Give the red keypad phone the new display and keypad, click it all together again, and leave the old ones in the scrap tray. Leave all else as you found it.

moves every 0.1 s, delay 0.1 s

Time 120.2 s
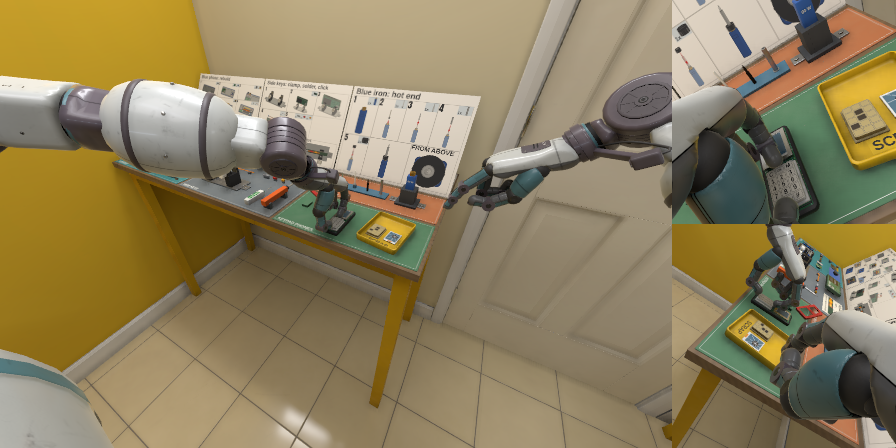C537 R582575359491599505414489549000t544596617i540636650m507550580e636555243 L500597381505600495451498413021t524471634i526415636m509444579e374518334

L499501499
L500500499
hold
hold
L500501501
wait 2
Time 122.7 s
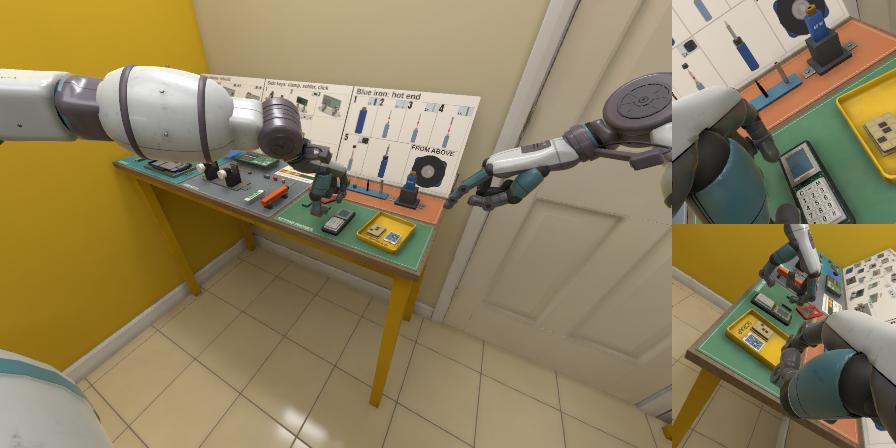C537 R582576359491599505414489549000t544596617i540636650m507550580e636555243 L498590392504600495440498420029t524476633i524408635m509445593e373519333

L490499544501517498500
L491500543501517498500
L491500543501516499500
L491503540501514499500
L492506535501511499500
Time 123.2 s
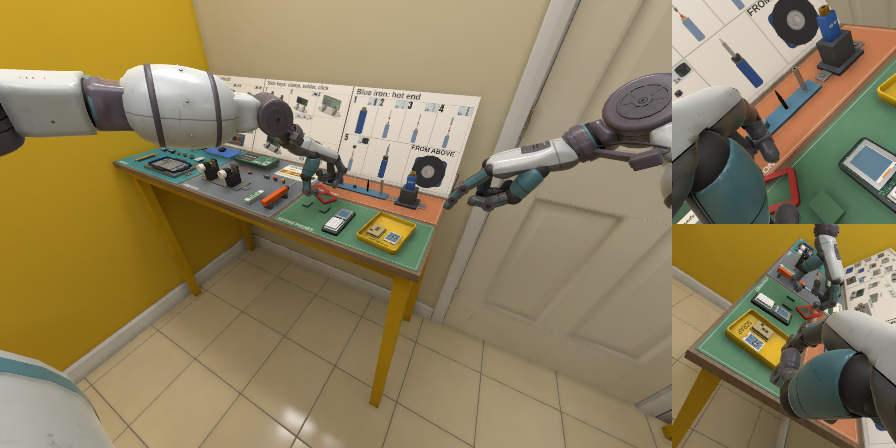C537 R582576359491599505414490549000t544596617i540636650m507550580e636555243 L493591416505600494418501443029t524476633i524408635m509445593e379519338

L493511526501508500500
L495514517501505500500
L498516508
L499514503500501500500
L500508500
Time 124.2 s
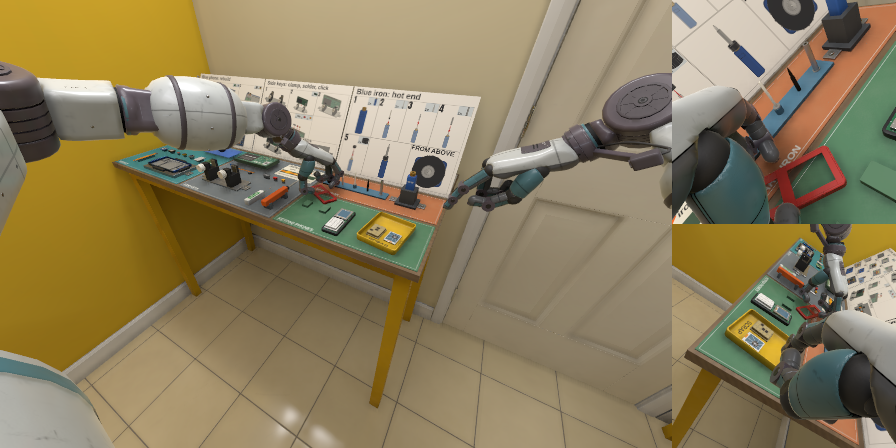C537 R582576359491599505414489549000t544596617i540636650m507550580e636556243 L491599424505600494413501450029t524476633i524408635m509445593e384522341

L500505500
L500504500
L500503500
hold
hold
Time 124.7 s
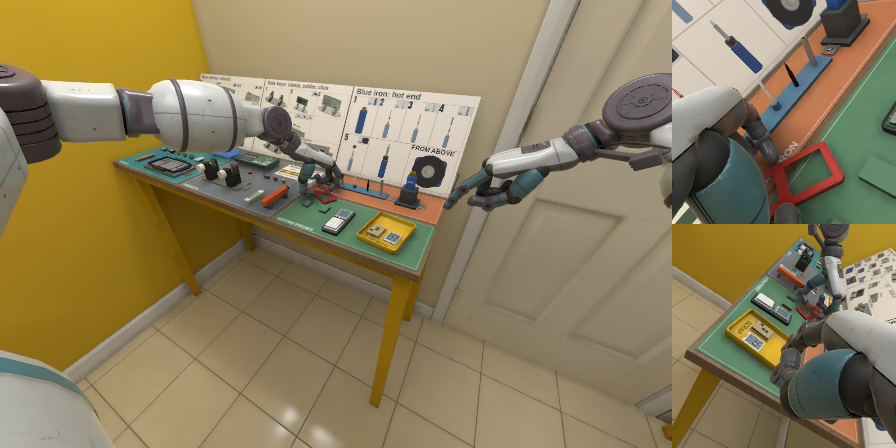C537 R582576359491599505414489549000t544596617i540636650m507550580e636556243 L491600424505600494413501450029t524476633i524408635m509445593e384522342

hold
Lt500497500i501503500
Lt500495500i501505500
Lt500496500
Lt500496500i500505500
Lt500499499i500502499
Lt500495498i500505498m500500497
Lt500491497i501509497m500501496
Lt501490497
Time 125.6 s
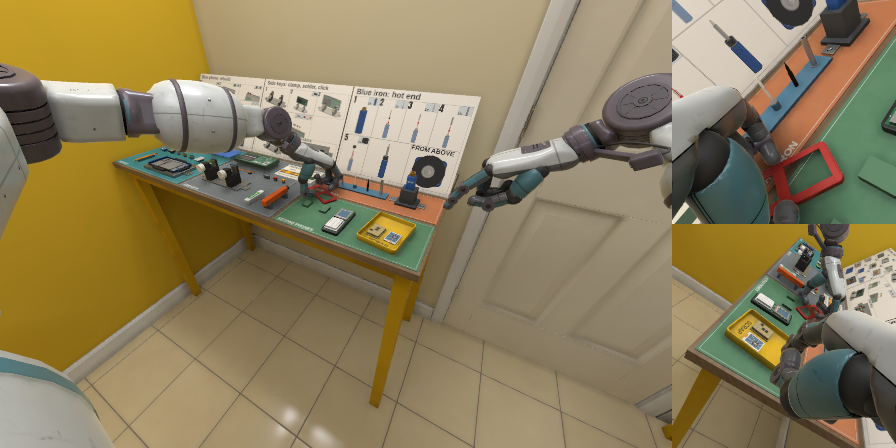C537 R582576359491599505414489549000t544596617i540636650m507550580e636556243 L491600424505600494413501450024t524473633i525411635m509446590e384522342

L500497500i502510497m500500496
L500492500t501490497m500500496
L501484498500502500500m500500496
L502478496500505500500m500500496
L504479490500509500500
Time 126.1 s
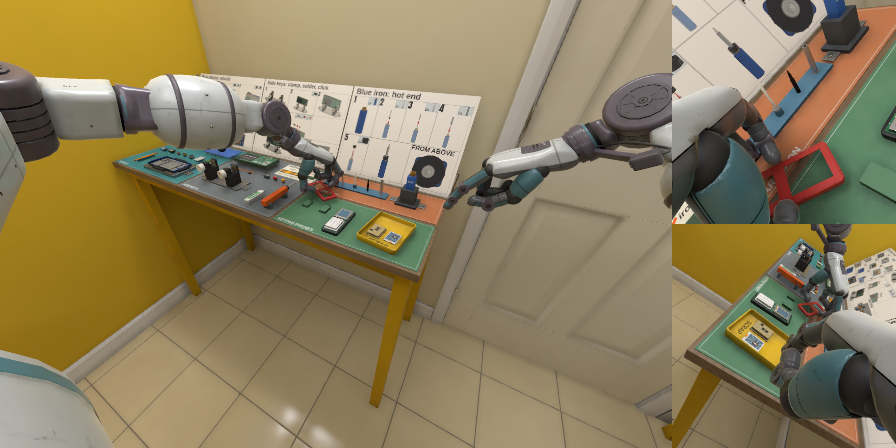C537 R582576359491599505414489549000t544596617i540636650m507550580e636556243 L492595423505600494412501453024t524473633i526411635m509446584e384521341

L507486482500513500500m500500496
L509493477500517500500
L510497476500518500500m500499497
L509499478499519500500
L508500479499519500500
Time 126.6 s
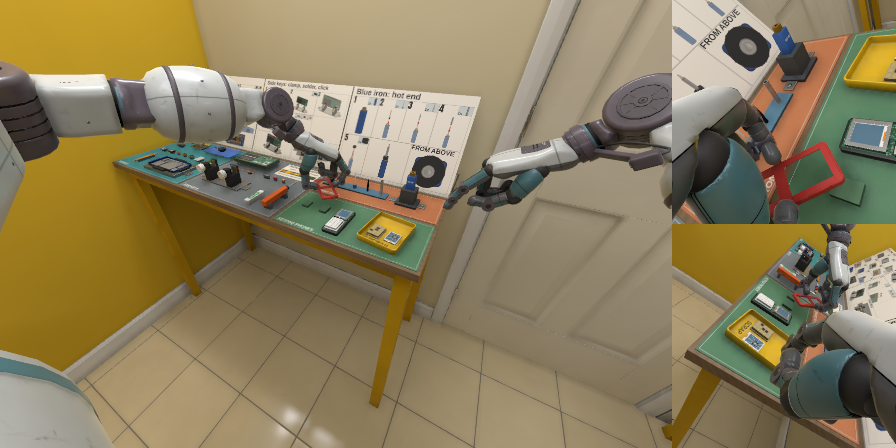C537 R582576359491599505414489549000t544596617i540636650m507550580e636556243 L496590413503600494402502480024t524473633i526411635m509445579e384522341

L508500480499518500500
L508501480499518501500
L508501480499518501500
L508500480499519500500
L508500479499519500500
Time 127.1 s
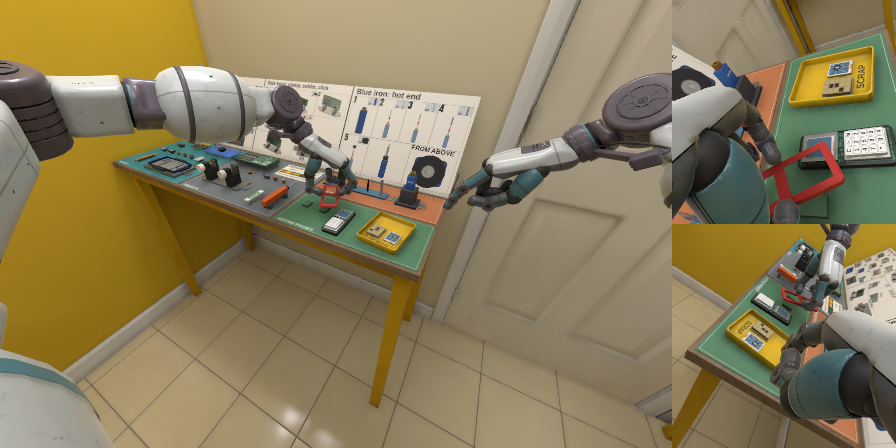C537 R582576359491599505414489549000t544596617i540636650m507550580e636555243 L499590402501600493401501513025t524473633i526411635m509445579e387522343

L508501478499518500500
L509500477499518501500
L510501476499518501500
L510503476499516500500
L508507479499513500500e506506504
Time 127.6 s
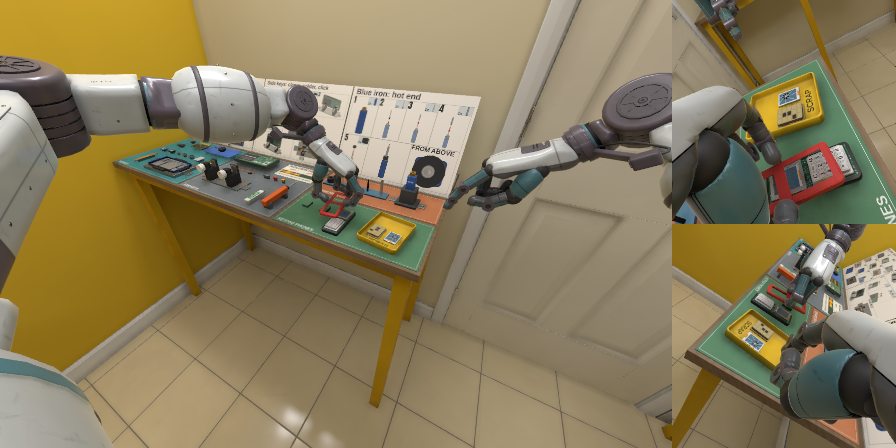C537 R582576359491599505414489549000t544596617i540636650m507550580e636555243 L504591389498600493411502545025t524473633i526411635m509445579e392522346

L506508485500509500500e504506503
L503510492e503503502
L501507498e501502501
L500504500e500501500
L500501500
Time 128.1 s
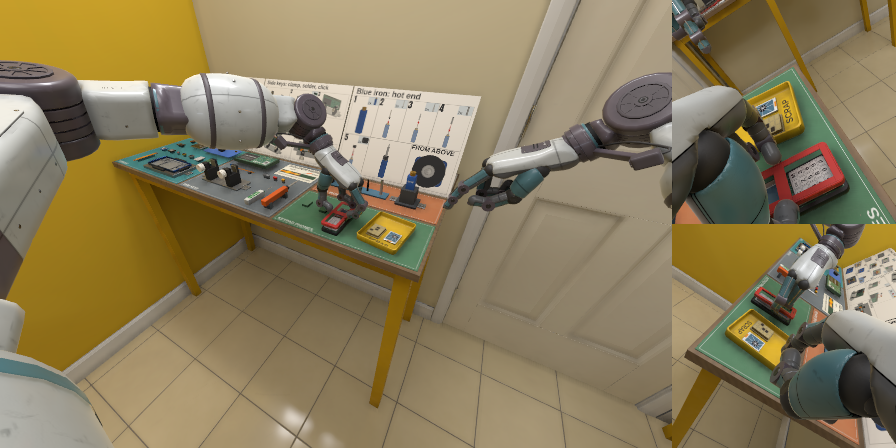C537 R582575359491599505414489549000t544596617i540636650m507550580e636555243 L505594386498600493413501550025t524473633i526411635m509445579e394524347

R500500500
hold
L500500500499500500500
L500501501498500500500
L500503501498500500500
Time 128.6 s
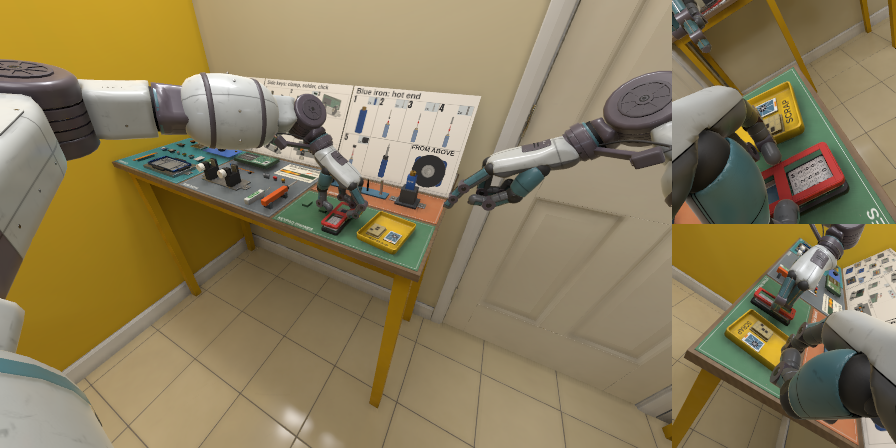C537 R582575359491599505414489549000t544596617i540636650m507550580e636555243 L505594386498600491413502550025t524473633i526411635m509445579e394523347

L500505501
L500505500
L500505500
L500504500
L499504500
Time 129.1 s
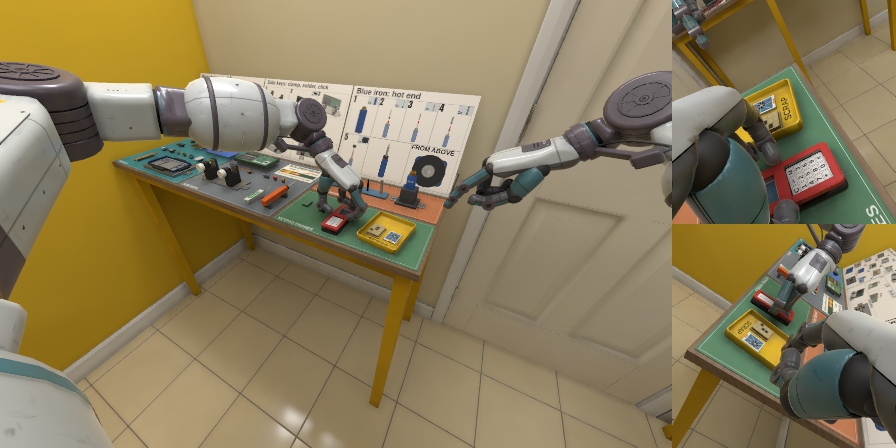C537 R582575359491599505414489549000t544596617i540636650m507550580e636555243 L505596386498600491413503550025t524473633i526411635m509445579e395524348

L500504500
L500505500
L500507500
L500510500
L500512500
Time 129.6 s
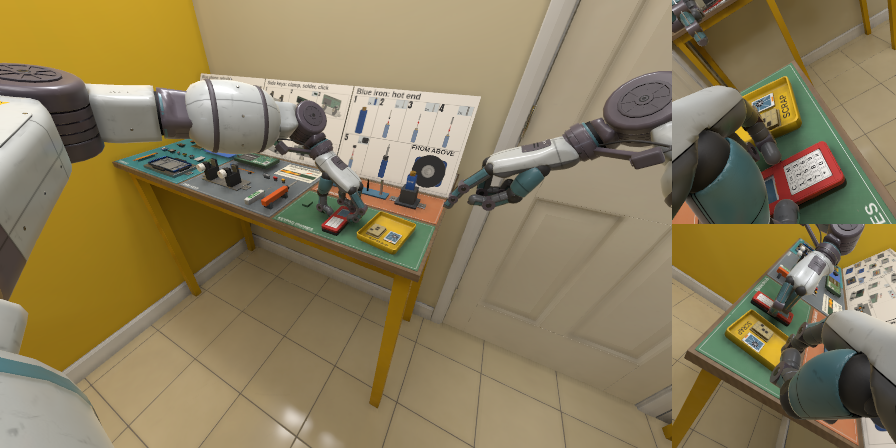C537 R582575360491599506414489549000t544596617i540636650m507550580e636555244 L505597387498600491413503550025t524473633i526411635m509445579e395525348

L499514500
hold
L499512500
L500510500
L500506500
L500502500
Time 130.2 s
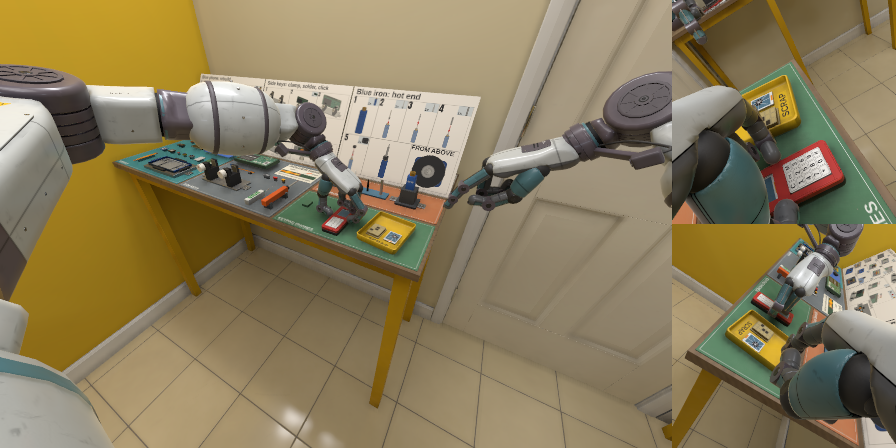C537 R582575360491599505414489549000t544596617i540636650m507550580e636555243 L505598387498600491413503550025t525473633i526411634m509445579e395525348

L500499500
L500497500
L500497500
hold
L500501500
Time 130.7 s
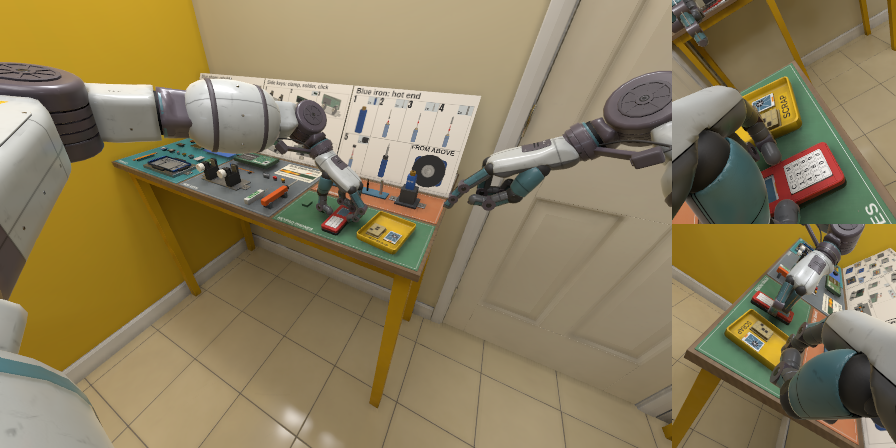C537 R582575359491599505414489549000t544596617i540636650m507550580e636555243 L505597386498600491413503550025t525473634i526411635m509445579e395524348

L500503500
hold
hold
Lt500492498i501508498
Lt500497499i500503499
Lt500501500i500499500
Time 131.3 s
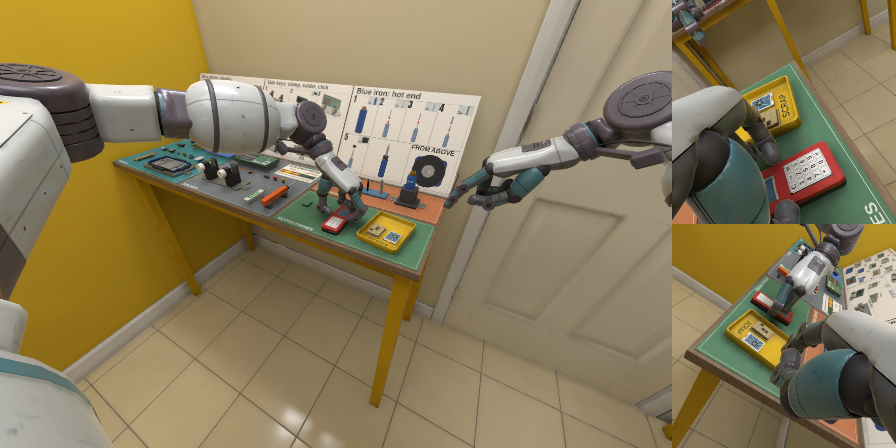C537 R582575359491599505414489549000t544596617i540636650m507550580e636555243 L505598386498600491413503550025t525473634i526411635m509445579e395524348

hold
Lt500502500i500499500
Li500498500
Lt500503501i499496501
hold
Lm500501506
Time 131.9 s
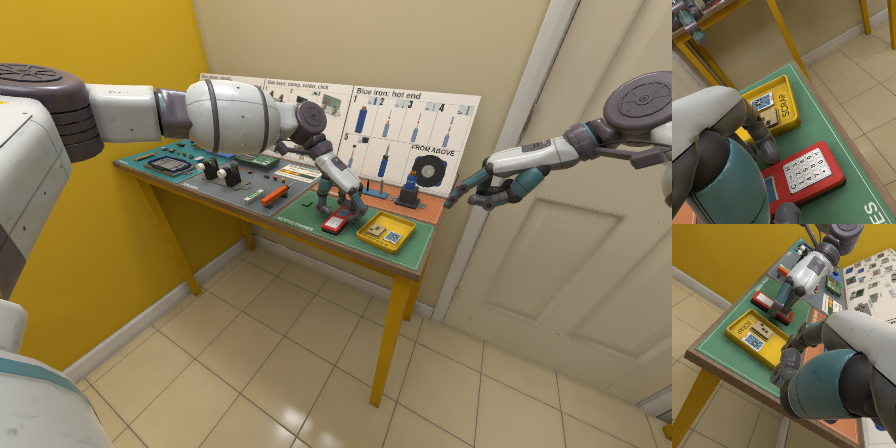C537 R582575359491599505414489549000t544596617i540636650m507550580e636555243 L505598386498600491413503550030t524477634i525407636m509445579e395524348

Lm500502509
Lm500501509
Lm500500507
Lm500499505
hold
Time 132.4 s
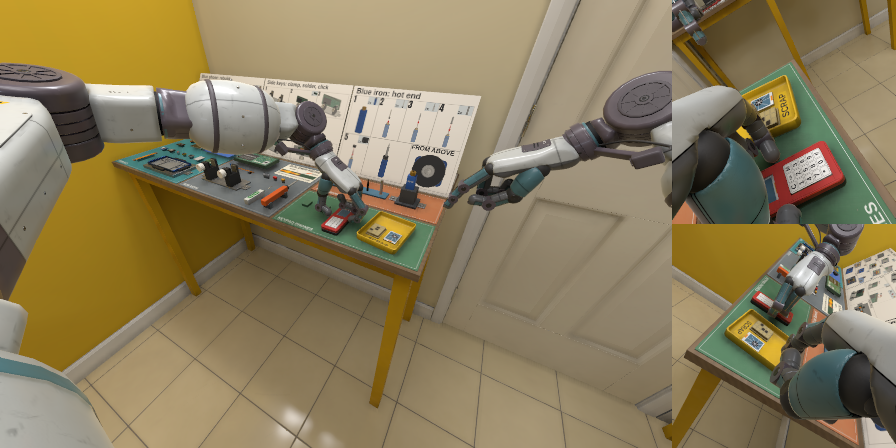C537 R582575359491599505414489549000t544596617i540636650m507550580e636555243 L505598386498600491413503550030t525477634i525407636m509446592e395524348

hold
L500492500
L500482500
L499472500
L495468500
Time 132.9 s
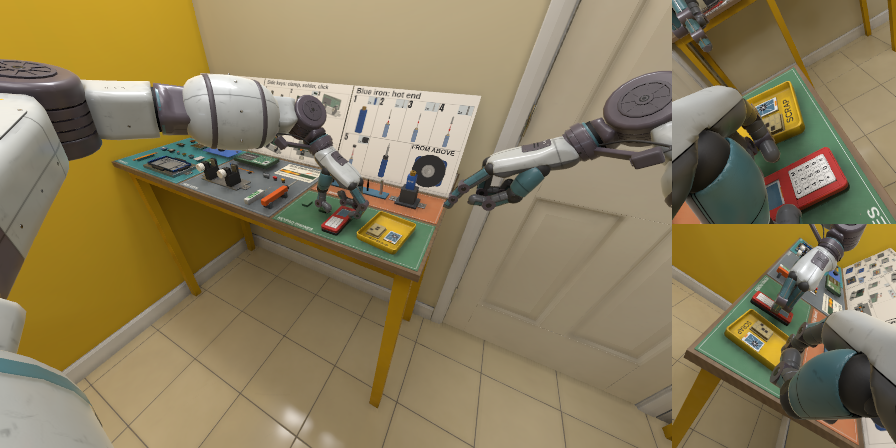C537 R582575359491599505414489549000t544596617i540636650m507550580e636555243 L505590386498600491413503550030t525477634i525407636m509446592e394522347

L484467501502499500500
L471469502503499500500
L463473502504500499500
L462477502504501499500
L466481503503500499500
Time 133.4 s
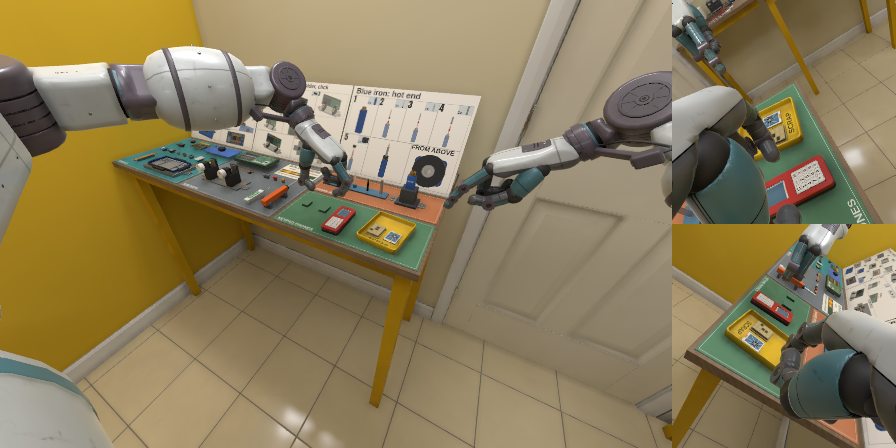C537 R582575359491599505414489549000t544596617i540636650m507550580e636555243 L490575388500600498413501549031t525477634i525407636m509446592e382521340

L471484502502500500500
L475487502502500500500
L480490502
L488494501
hold
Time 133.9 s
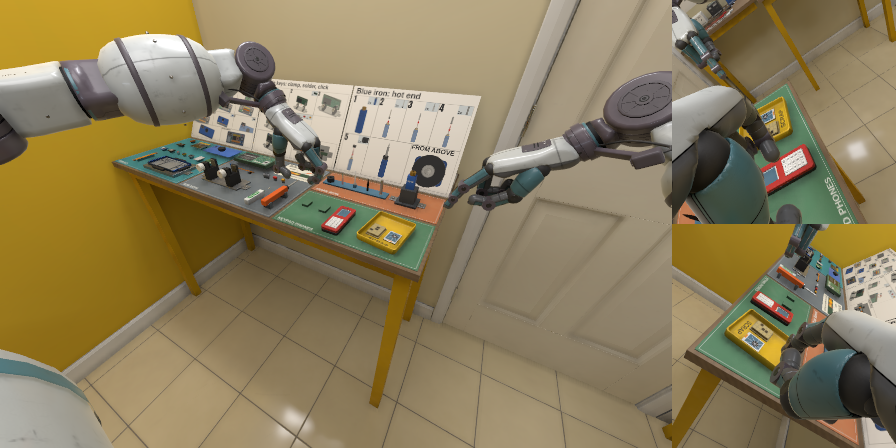C537 R582575359491599505414489549000t544596617i540636650m507550580e636555243 L479570389501600500413500549031t525477634i525407636m509446592e374523334

hold
hold
hold
hold
hold
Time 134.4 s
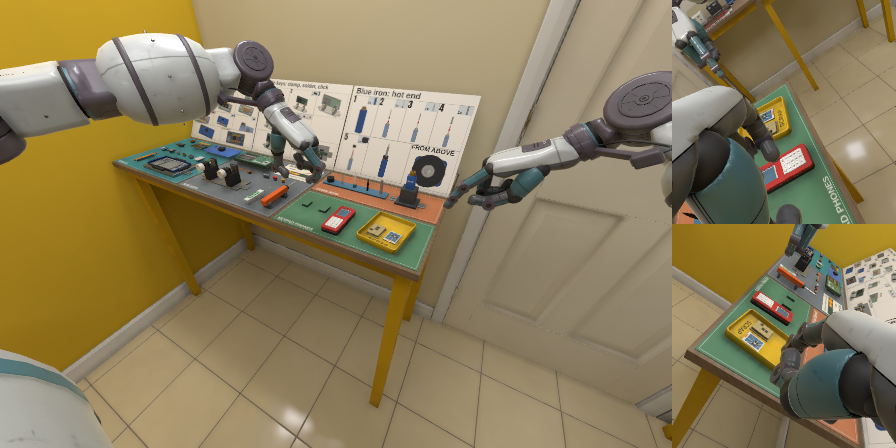C537 R582575359491599505414489549000t544596617i540636650m507550580e636555243 L479570389500600500413500549031t525477634i525407636m509446592e374523334

hold
hold
hold
hold
hold
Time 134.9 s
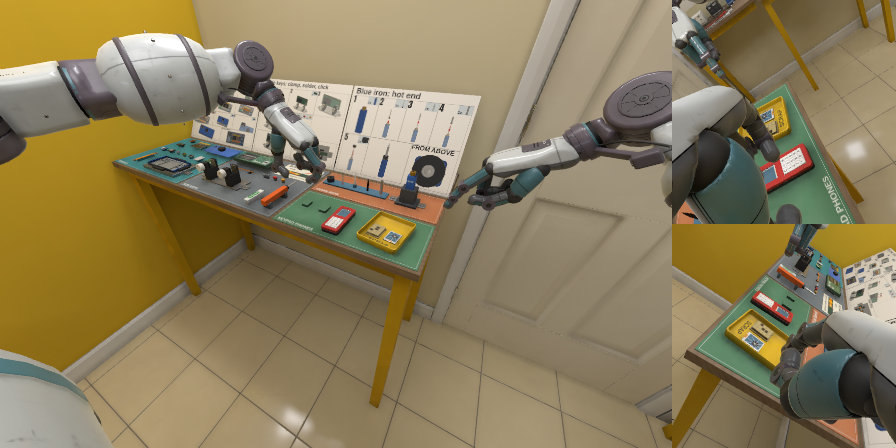C537 R582575359491599505414489549000t544596617i540636650m507550580e636555243 L479570389500600500413500549031t525477634i525407636m509446592e374523334

done
